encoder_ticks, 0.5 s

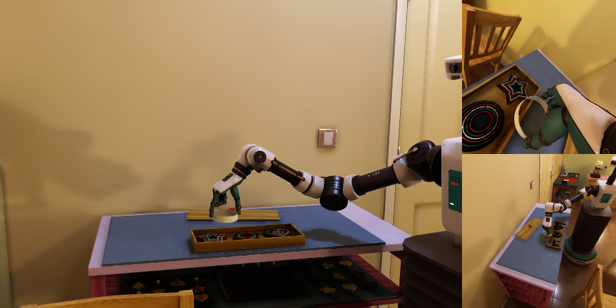R joints 43 51 79 51 -83 -9, 551 -558 92, 1 -1 -100, 100 0 1, 58, tips 15 -4 125, 15 96 126, 6 44 67, -10 41 60, -22 40 54. Torso joints 270. Base. Camera 1034 830 532, -34 -93 -16, -94 34 0
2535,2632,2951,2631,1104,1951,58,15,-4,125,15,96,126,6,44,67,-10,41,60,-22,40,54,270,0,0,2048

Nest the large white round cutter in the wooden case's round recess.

2326,2760,3167,2883,1184,1905,43,15,2,125,15,90,127,6,44,67,-10,41,60,-21,40,54,270,0,0,2048
